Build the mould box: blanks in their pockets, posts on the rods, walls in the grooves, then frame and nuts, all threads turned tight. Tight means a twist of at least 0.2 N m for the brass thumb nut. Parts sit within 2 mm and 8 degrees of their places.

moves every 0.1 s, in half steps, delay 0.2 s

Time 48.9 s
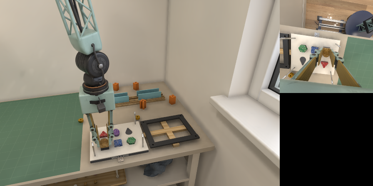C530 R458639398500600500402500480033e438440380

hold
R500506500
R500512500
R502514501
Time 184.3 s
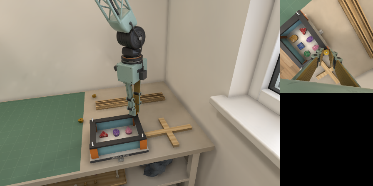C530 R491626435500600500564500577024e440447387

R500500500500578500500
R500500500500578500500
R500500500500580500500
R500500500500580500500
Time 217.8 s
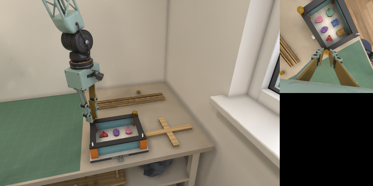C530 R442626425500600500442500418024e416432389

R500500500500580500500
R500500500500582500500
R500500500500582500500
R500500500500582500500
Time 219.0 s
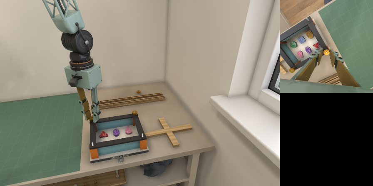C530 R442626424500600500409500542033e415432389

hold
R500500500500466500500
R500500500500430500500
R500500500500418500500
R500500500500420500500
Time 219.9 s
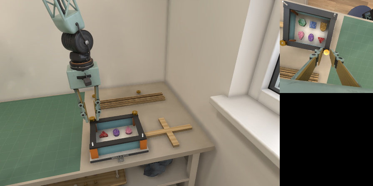C530 R442626425500600500410500457033e415432389

R500500500500420500500
R500500500500418500500
R500500500500418500500
R500500500500420500500
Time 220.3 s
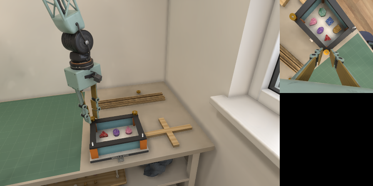C530 R442626425500600500451500413033e415432389

R500500500500420500500
R500500500500418500500
R500500500500420500500
R500500500500420500500
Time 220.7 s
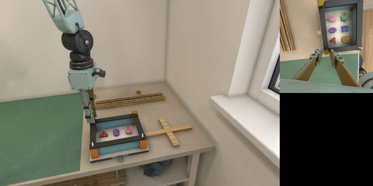C530 R442626425500600500511500401033e415432389

R500500500500420500500
R500500500500418500500
R500500500500418500500
R500500500500420500500
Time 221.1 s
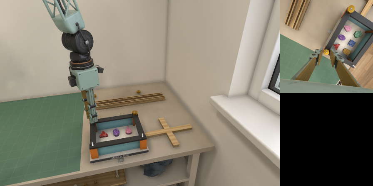C530 R442626424500600500567500426033e415432389

R500500500500420500500
R500500500500418500500
R500500500500418500500
R500500500500420500500
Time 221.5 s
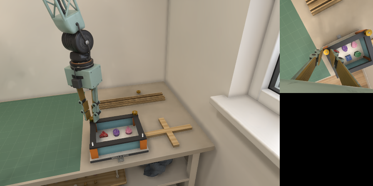C530 R442626424500600500598500479033e415432389

R500500500500420500500
R500500500500420500500
R500500500500420500500
R500500500500418500500
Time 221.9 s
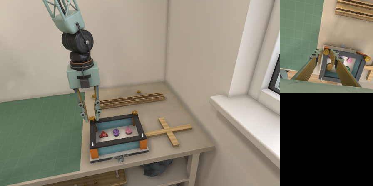C530 R442626424500600500592500539033e415432389

R500500500500418500500
R500500500500428500500
R500500500502450501500
R500500500502476501467
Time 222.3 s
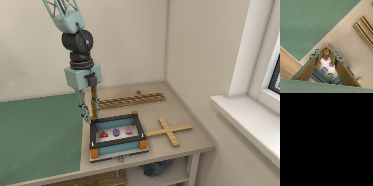C530 R442626424500600500554500584033e415432389

R500500500500504500500
R500500500500530500500
R500500500500556500500
R500500500500574500500
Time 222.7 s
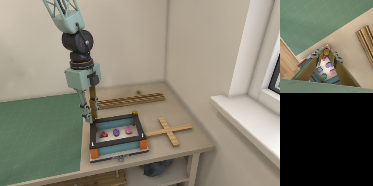C530 R442626425500600500553500585025e416432389

R500500500498580499500
R500500500500578500500
R500500500500580500500
R500500500500580500500
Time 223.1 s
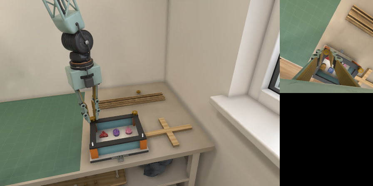C530 R442626425500600500591500542024e415432389

R500500500500578500500
R500500500500578500500
R500500500500580500500
R500500500500580500500
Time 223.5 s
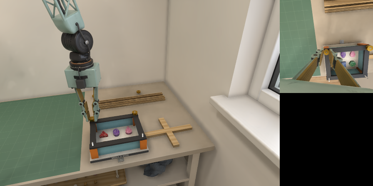C530 R442626425500600500599500483024e415432389

R500500500502580501500
R500500500500580500500
R500500500500580500500
R500500500500580500500
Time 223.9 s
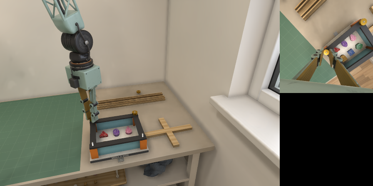C530 R442626425500600500571500430024e415432389

R500500500500578500500
R500500500500578500500
R500500500500580500500
R500500500500580500500
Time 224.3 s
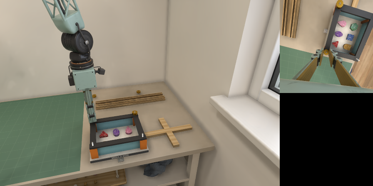C530 R442626425500600500518500402024e415432389

R500500500500578500500
R500500500500578500500
R500500500502580501500
R500500500500580500500
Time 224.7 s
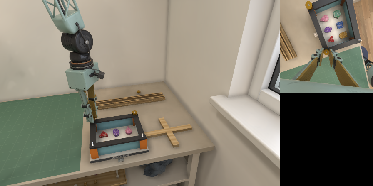C530 R442626425500600500459500409024e415432389

R500500500500580500500
R500500500500580500500
R500500500502578501500
R500500500500578500500
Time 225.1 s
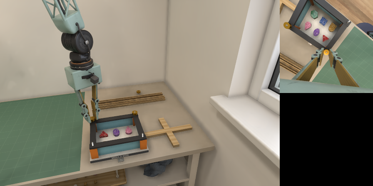C530 R442626425500600500414500449024e416432389

R500500500500580500500
R500500500500580500500
R500500500500580500500
R500500500500566500500
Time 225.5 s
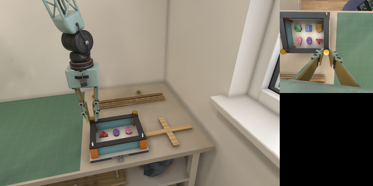C530 R442626425500600500400500507024e416432389

R500500500500542500510
R500500500500522500509
hold
hold
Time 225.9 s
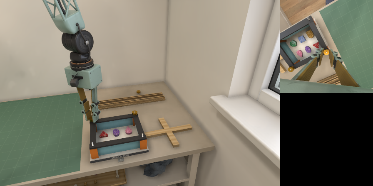C530 R442626425500600500409500542034e416432389

hold
R500500500500500500500
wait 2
R500500500500466500500
R500500500500432500500
R500500500500420500500
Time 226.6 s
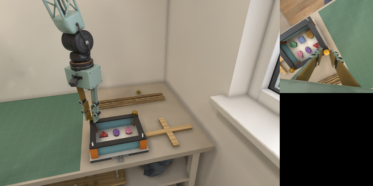C530 R442626424500600500408500540033e415432389

R500500500500418500500
R500500500500418500500
R500500500500420500500
R500500500500420500500
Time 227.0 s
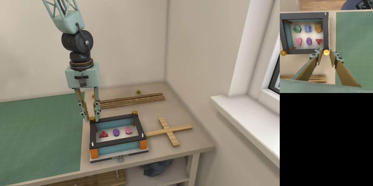C530 R442626425500600500402500480033e415432389

R500500500500420500500
R500500500500420500500
R500500500500420500500
R500500500500420500500
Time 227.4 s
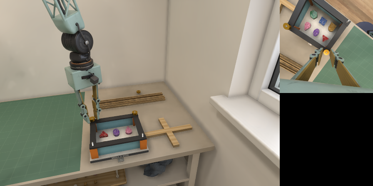C530 R442626425500600500432500427033e415432389

R500500500500420500500
R500500500500420500500
R500500500500420500500
R500500500500420500500
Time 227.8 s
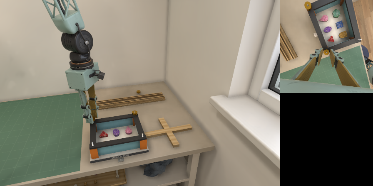C530 R442626425500600500487500401033e415432389

R500500500500420500500
R500500500500420500500
R500500500500420500500
R500500500500420500500
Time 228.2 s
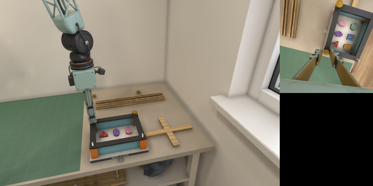C530 R442626425500600500546500411033e416432389

R500500500500420500500
R500500500500420500500
R500500500500420500500
R500500500500420500500
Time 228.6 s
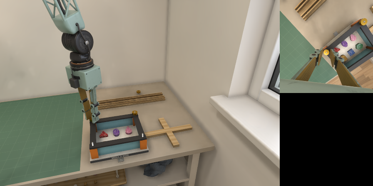C530 R442626425500600500589500454033e416432389

R500500500500420500500
R500500500500420500500
R500500500501420498500
R500500500501420498500
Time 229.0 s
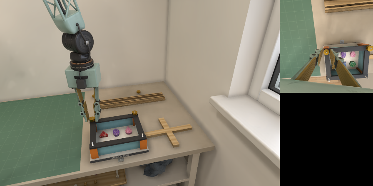C530 R442626425500600500599500514033e416432389

R500500500500420500500
R500500500500420500500
R500500500500420500500
R500500500500420500500
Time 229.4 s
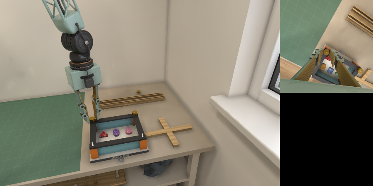C530 R442626425500600500573500568033e416432389

R500500500500420500500
R500500500500420500500
R500500500500420500500
R500500500500422500500
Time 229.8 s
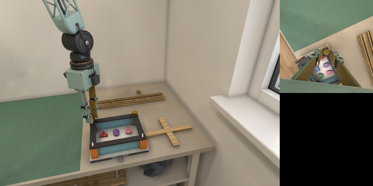C530 R442626425500600500520500598033e416432389

R500500500500440500500
R500500500500464500467
R500500500500494500500
R500500500500518500500
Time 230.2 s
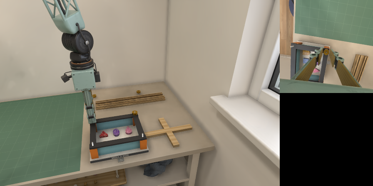C530 R442626425500600500470500595033e416432389

R500500500500546500500
R500500500500570500500
R500500500500580500500
R500500500500580500500
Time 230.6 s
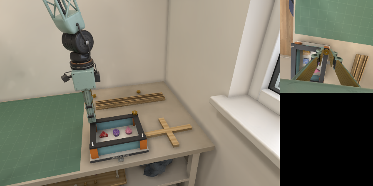C530 R442626425500600500491500600024e416432389

R500500500500578500500
R500500500500578500500
R500500500500580500500
R500500500500580500500
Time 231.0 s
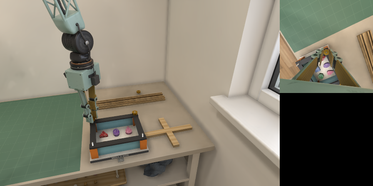C530 R442626425500600500550500587024e416432389

R500500500500580500500
R500500500500580500500
R500500500500580500500
R500500500500578500500
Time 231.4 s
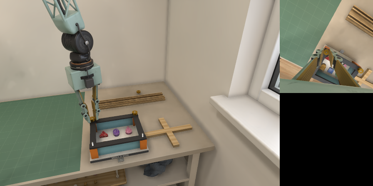C530 R442626425500600500591500542024e416432389

R500500500500578500500
R500500500500580500500
R500500500500580500500
R500500500500580500500
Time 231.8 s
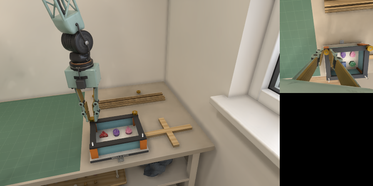C530 R442626425500600500599500483024e415432389

R500500500500580500500
R500500500500580500500
R500500500500578500500
R500500500500578500500
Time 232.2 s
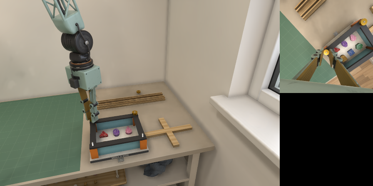C530 R442627425500600500571500430024e415432389

R500500500500580500500
R500500500500580500500
R500500500500580500500
R500500500500580500500
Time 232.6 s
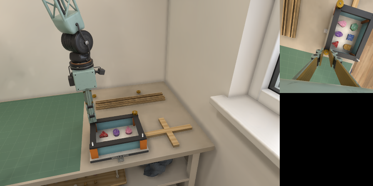C530 R442627425500600500518500402024e415432389

R500500500500578500500
R500500500500578500500
R500500500500580500500
R500500500500580500500
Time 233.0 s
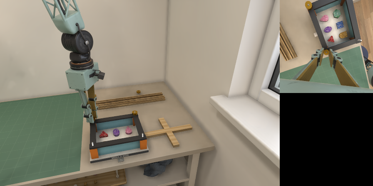C530 R442627425500600500459500409024e415432390

R500500500500580500500
R500500500500580500500
R500500500500580500500
R500500500500578500500
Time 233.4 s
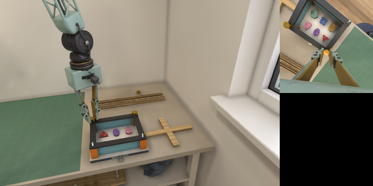C530 R442627425500600500414500449024e415432389

R500500500500578500500
R500500500500580500500
R500500500500576500500
R500500500500554500500
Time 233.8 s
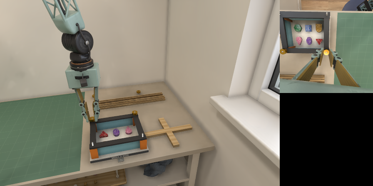C530 R442627425500600500400500507024e416432390

R500500500500532500510
R500500500500516500509
hold
hold
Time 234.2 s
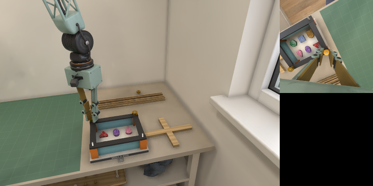C530 R442627425500600500409500542028e416432390

hold
hold
R500500500500464500500
R500500500500430500500
R500500500500420500500
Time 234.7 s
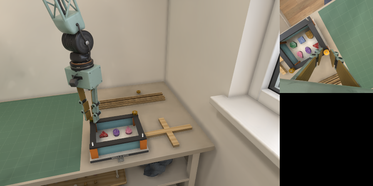C530 R442627425500600500406500533033e416432390

R500500500500420500500
R500500500500420500500
R500500500500420500500
R500500500500420500500
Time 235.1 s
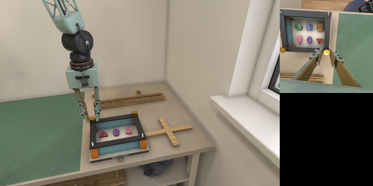C530 R442627425500600500404500473033e415432390

R500500500500420500500
R500500500500420500500
R500500500500420500500
R500500500500420500500
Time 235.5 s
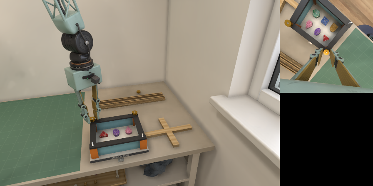C530 R442627425500600500437500422033e415432390

R500500500500420500500
R500500500500420500500
R500500500500420500500
R500500500500420500500
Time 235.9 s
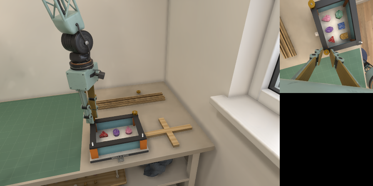C530 R442627425500600500494500400033e415432389

R500500500500420500500
R500500500500420500500
R500500500500420500500
R500500500500420500500
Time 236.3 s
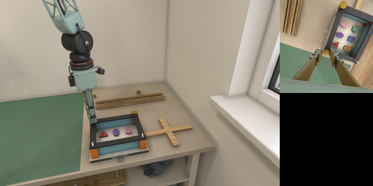C530 R442627425500600500552500415033e416432389

R500500500500420500500
R501500498500420500500
R501500498498420499500
R500500500498420499500
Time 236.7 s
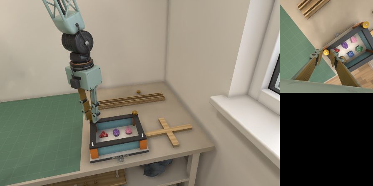C530 R442627425500600501592500461033e416432389

R499500502500420500500
R500500500500420500500
R500500500500420500500
R500500500500420500500
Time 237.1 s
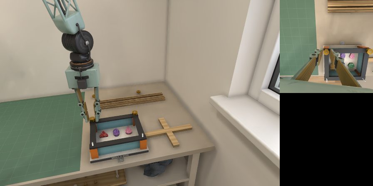C530 R442627424500600500598500521033e416432389

R500500500500420500500
R500500500500420500500
R500500500500420500500
R500500500500420500500
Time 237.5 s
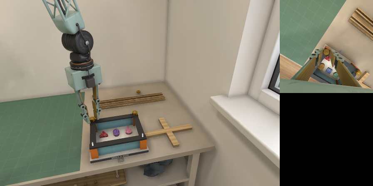C530 R442627425500600500568500574033e416432389

R500500500500420500500
R500500500500420500500
R500500500500420500500
R500500500500422500500
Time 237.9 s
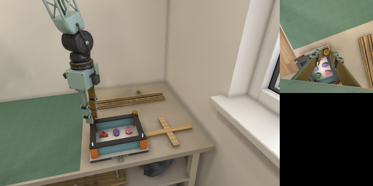C530 R442627424500600500513500599033e416432390

R500500500500440500500
R500500500500464500467
R500500500500494500500
R500500500500518500500
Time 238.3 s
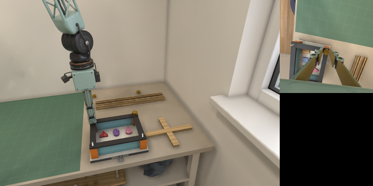C530 R442627425500600500468500595033e415432390

R500500500500546500500
R500500500500568500500
R500500500500578500500
R500500500500580500500
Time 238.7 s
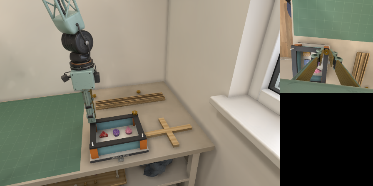C530 R442627425500600500498500600024e416432390

R500500500500580500500
R500500500500580500500
R500500500500580500500
R500500500500580500500
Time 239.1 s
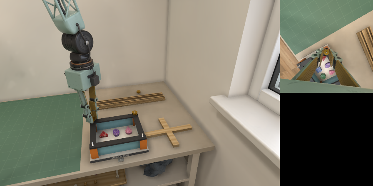C530 R442627425500600500556500583024e416432390

R500500500500578500500
R500500500500580500500
R500500500500580500500
R500500500500580500500
